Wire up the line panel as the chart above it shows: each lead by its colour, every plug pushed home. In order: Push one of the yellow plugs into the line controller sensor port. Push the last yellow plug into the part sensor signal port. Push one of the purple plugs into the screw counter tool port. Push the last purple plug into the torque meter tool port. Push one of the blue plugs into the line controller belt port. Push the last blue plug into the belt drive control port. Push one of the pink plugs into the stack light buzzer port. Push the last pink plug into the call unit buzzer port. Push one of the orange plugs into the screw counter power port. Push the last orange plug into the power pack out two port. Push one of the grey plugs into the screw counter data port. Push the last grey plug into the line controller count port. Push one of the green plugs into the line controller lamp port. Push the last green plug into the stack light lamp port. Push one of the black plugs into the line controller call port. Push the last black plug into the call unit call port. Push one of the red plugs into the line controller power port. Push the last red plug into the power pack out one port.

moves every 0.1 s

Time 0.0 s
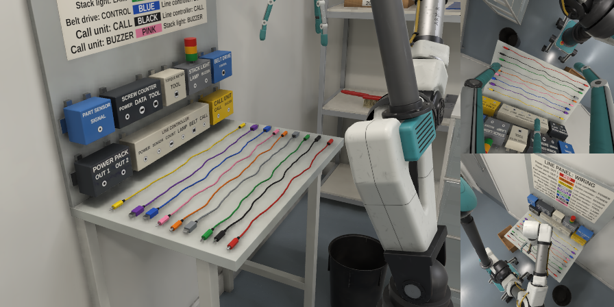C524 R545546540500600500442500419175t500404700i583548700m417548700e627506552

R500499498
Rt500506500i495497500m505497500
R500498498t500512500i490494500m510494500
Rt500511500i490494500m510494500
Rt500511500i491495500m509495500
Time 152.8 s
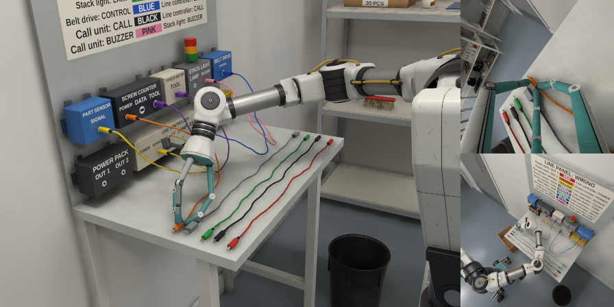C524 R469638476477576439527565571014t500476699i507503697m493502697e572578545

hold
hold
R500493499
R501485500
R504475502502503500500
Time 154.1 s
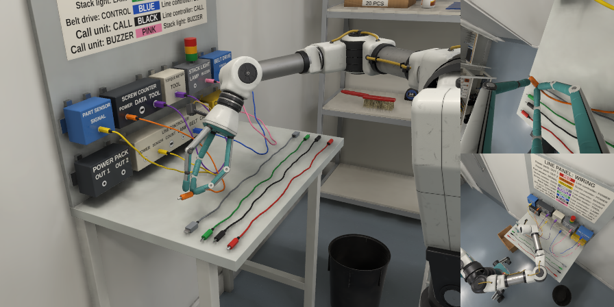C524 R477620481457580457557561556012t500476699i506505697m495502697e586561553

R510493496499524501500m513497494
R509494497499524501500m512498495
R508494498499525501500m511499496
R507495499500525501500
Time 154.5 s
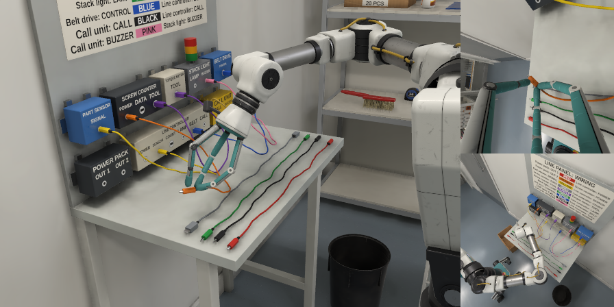C524 R479619482445578471569562537012t500476699i507504696m496501696e590553554

R507496500500525500500
R507498501500525500500
R505498502500525501500
R504498503500525501500
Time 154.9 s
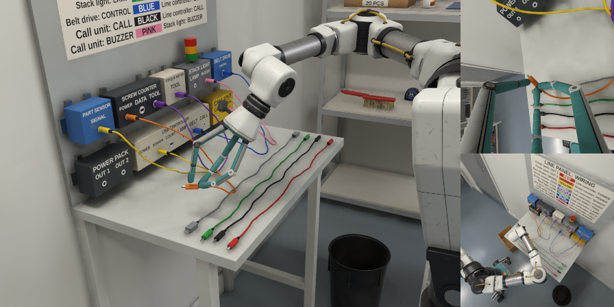C524 R481618484439578485576562519012t500476699i507504696m496501696e589548553

R502497503500525501500
R499497502500526501500e478491492
R497497503501526501500
R493498503501526501500
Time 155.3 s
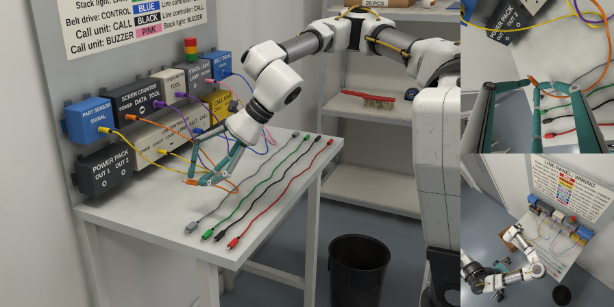C524 R480618487437577505577564493012t500476699i507504696m496501696e582545551

R488499506501525500500
R476502513500525500500
R463504520500523499500e463504483
R452508527500519498500e464507482
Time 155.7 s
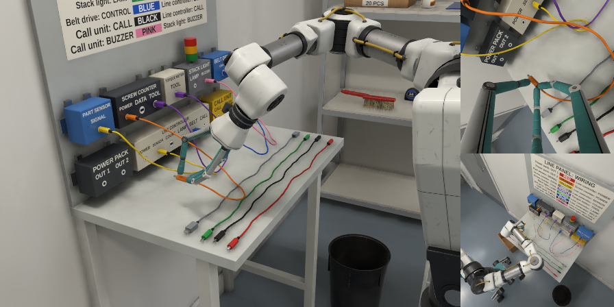C524 R471619493441578522572563472012t500476699i507504696m496501696e570545545

R446510531499515497500e468508483
R445511533499511497500e472511484
R447510532499508498500e475512485
R453508529499505499500
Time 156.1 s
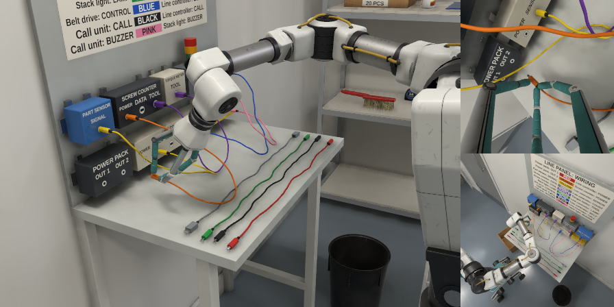C524 R453623503448580529571560462012t500476699i507504696m495501696e560548538

R459506525499504499500
R468504519500502500500
R475501514
R485500509
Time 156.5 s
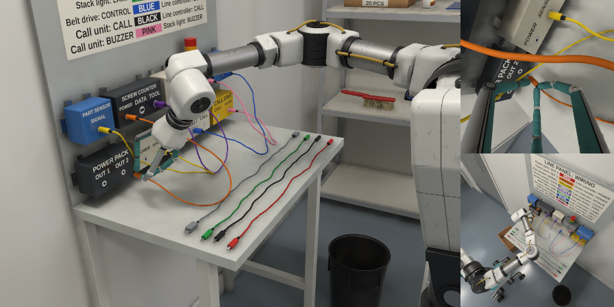C524 R442624510449581530570559460012t500476699i507504696m495501696e554551534

hold
hold
hold
hold
R497498501499495498500
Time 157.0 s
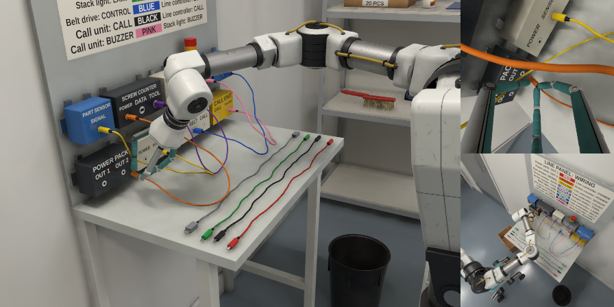C524 R441625511449581530570559460012t500476699i507504696m495501696e554551534

R494497503497491496500
R491496505497490496500
R490497505497492497500
R491497504
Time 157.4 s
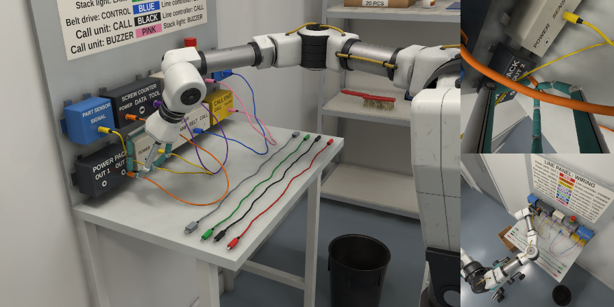C524 R438624512450583523576555466012t500476699i507504696m495501696e554552535

R493498503499498499500
R494498502
R494498503
hold
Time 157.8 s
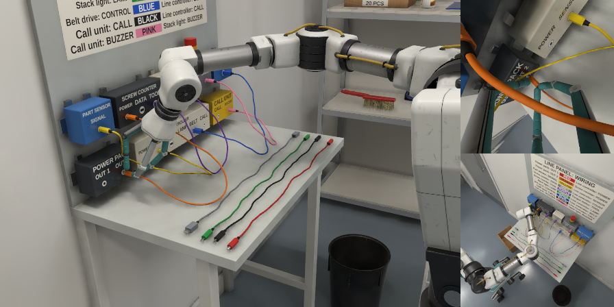C524 R436624513450584521577554466013t500476699i507506697m496503696e553553534

hold
hold
hold
R497498503502499505500
R495497505504498509500
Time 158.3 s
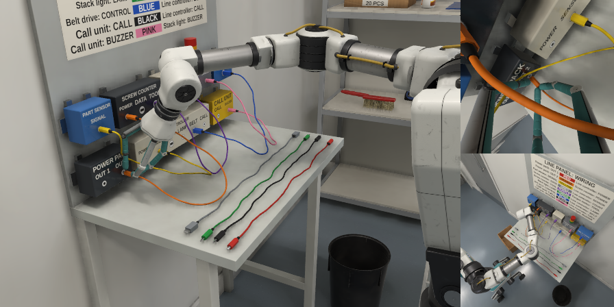C524 R435623513448583521576556467015t500476699i507509697m495504697e553553534

R495497507507498514500
R495497506508499516500
R494497506507500515500
R493497506505500512500i492491496m513491494e507501505
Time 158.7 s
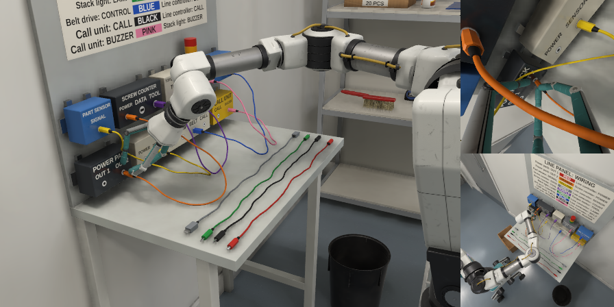C524 R433622515435572526566570473010t500477699i505505696m497503696e558554537

R493498505i492495497m510495496
R495497503t500495502
R496497503t500489503
Rt500483504
Rt500479504
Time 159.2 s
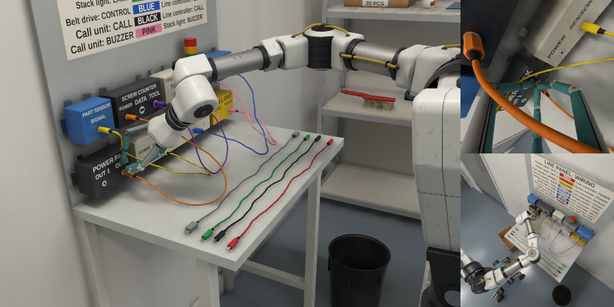C524 R432621516432569526564573474005t500483698i505503696m497502696e558553538

Rt500479504
Rt500479504
R496497503501501501500t500479504
Rt500479504
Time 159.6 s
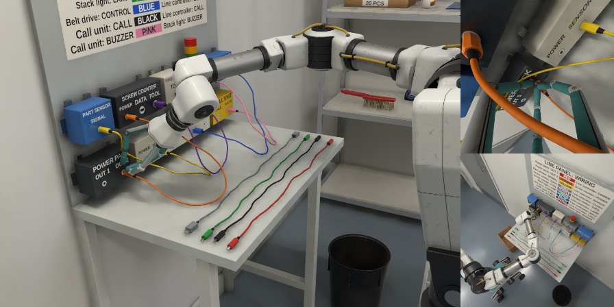C524 R432622516432569526563573474006t500481698i505503696m497502696e558553538

hold
hold
Rt500501502i508504504m490506504
R497496502
R500494500t500501502
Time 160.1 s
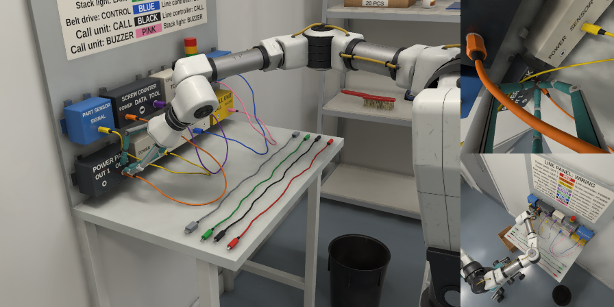C524 R431621516432568527563573474013t500486698i511506699m490506699e558553538

R506493497500502500500
R513493492501505501500i501501500
R518495487502509503500
R520499484503510503500
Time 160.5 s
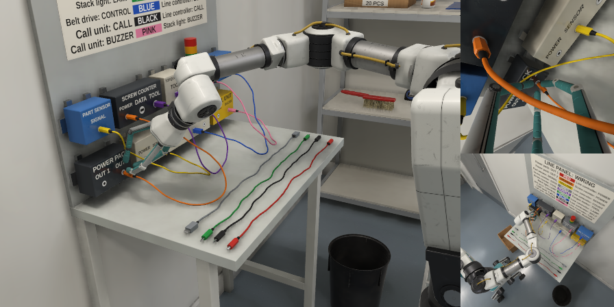C524 R435620515432567531561574471018t500484700i513508699m487508700e559552538

R517500486503510503500
R512500491
R506499495501504501500
hold
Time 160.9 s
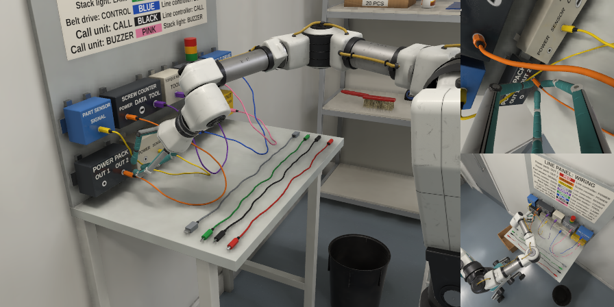C524 R439620513433564538556577468018t500484700i514508699m487508700e557552537

hold
hold
R496501500
R492504501
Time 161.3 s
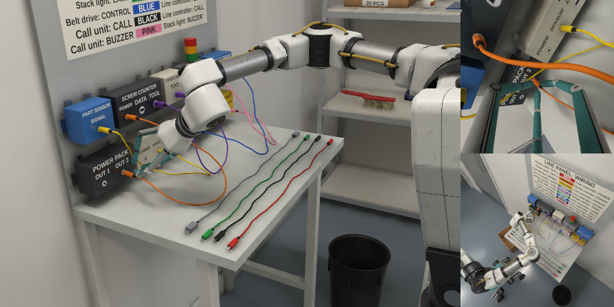C524 R439620512434564538556577468018t500484700i514508699m487508700e557552537

R489508501
R490511501
R493512500
R497511501
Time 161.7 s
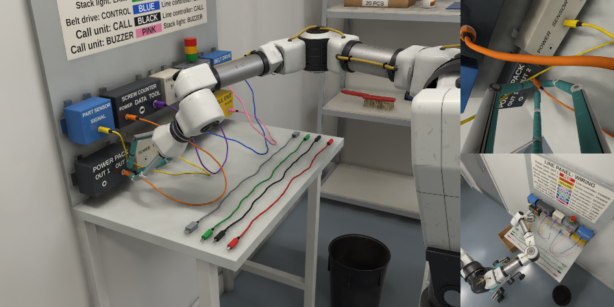C524 R436623513434564538556577468018t500484700i514508699m487508700e555554535

hold
R500502499
R500500499
hold
hold
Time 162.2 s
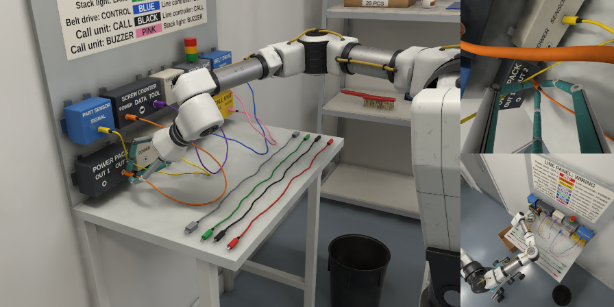C524 R435625513434564538556577468018t500484700i514508699m487508700e555556535

hold
Rt500491500i483490493m517490493
hold
Ri483490492m517490492
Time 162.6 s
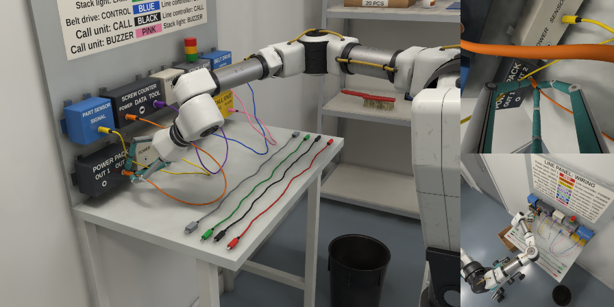C524 R436625513434564538556576468014t500476700i508502697m492502697e555556535

Ri482493492m518492492
hold
Rm518495493
Ri483496494
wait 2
R499500502502499503500e502500502
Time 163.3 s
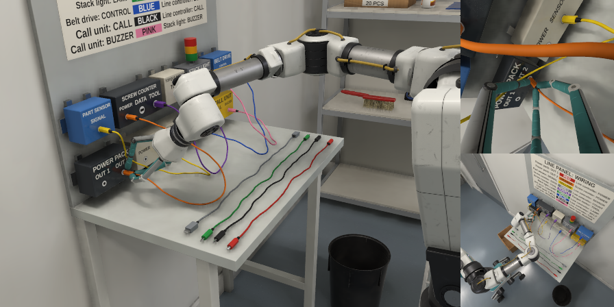C524 R436625513434564538556577468013t500475700i507501696m493501697e555556535

R498500503504498506500
R496499505
R493497506
R491495507501499502500
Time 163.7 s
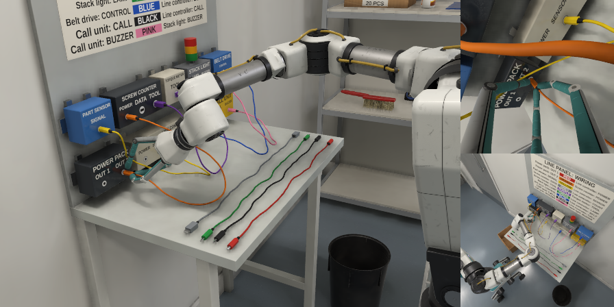C524 R436625514430560538553580471014t500475700i507503696m493503697e556556536

R490495508
R490495508501500501500m515494495
R490495508i484492494
Rm516492494
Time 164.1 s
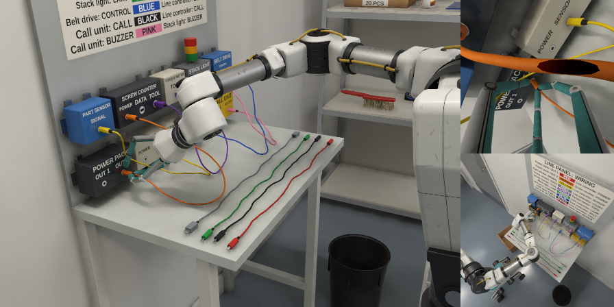C524 R434625514430560538553580471016t500475700i506506696m492506697e556556536

R491496507i484490494
Ri490494497m516491494
Rm511493496
hold
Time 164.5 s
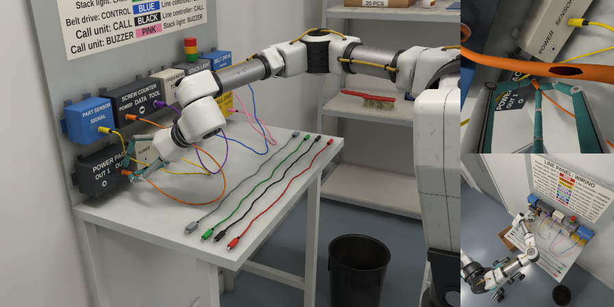C524 R434624515430560538553580471019t500475700i506509696m492508698e555556536

hold
R496501503t500506500i508499503m495499502
R499503500
R502505497t500506500
R506505493t500503499i499498500m503497499
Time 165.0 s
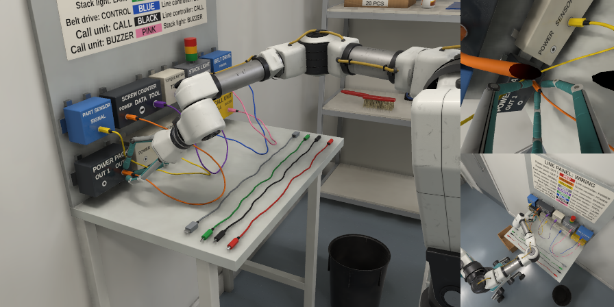C524 R433626515430560539552580471020t500482700i514508699m487508699e555556536

R509501492t500507497i491494497m510494497
R508499494t500502500i500500501m499501500
R507494495i503502501
R508486494t500499501e504491502
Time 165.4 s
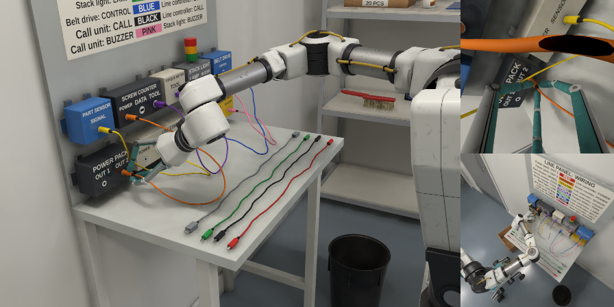C524 R436626514429559539552581472016t500484700i512507699m488507699e556557536

R514480490e507486504
R521478484
R532481478
R541484473
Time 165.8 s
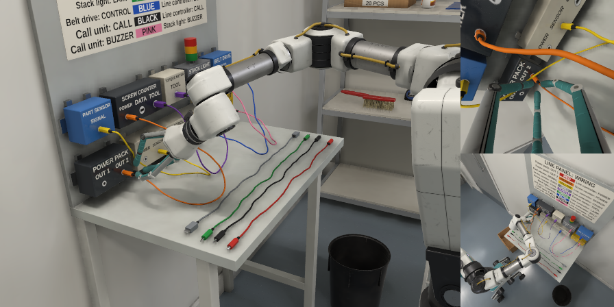C524 R442620510429559539552581472018t500484700i513508699m487508699e559552538

R550487468500499499500e515489509
R555490465499498498500e516489510
R558491464499496497500e518488511
R557490464498493496500e522488513
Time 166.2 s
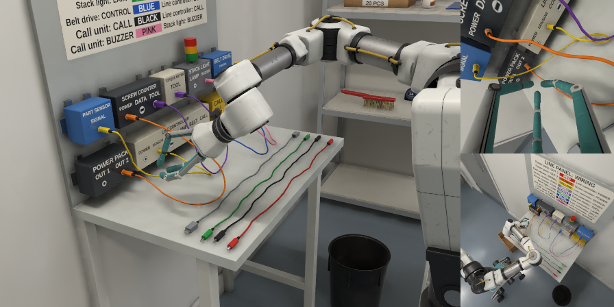C524 R458616501429560537553580472018t500484700i513508699m487508699e564548541

R552483468499487496500e530485514
R544476473499482497500e541483518
R532471481500478498500e550483521
R520469488500476499500e554485520
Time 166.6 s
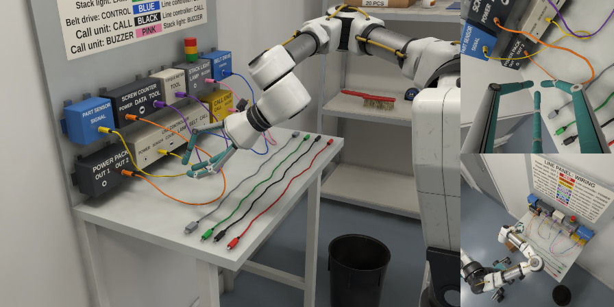C524 R476609490426563523560578482018t500484700i513508699m487508699e575543547

R510469494500476500500e555487518
R504468496500475500500
R502470496500475501500
R500473494499475501500
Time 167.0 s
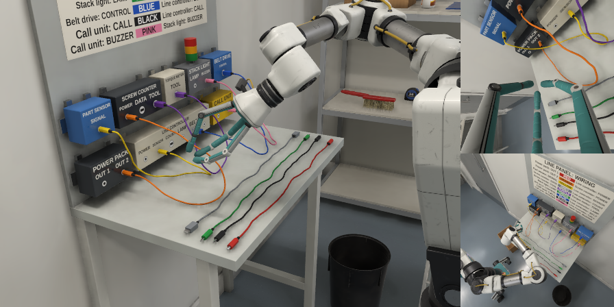C524 R479600487423563501563577500018t500484700i513508699m487508699e591538553

R498478490499475502500
R496485486499475502500
R496496484499475502500
R495508486499475502500
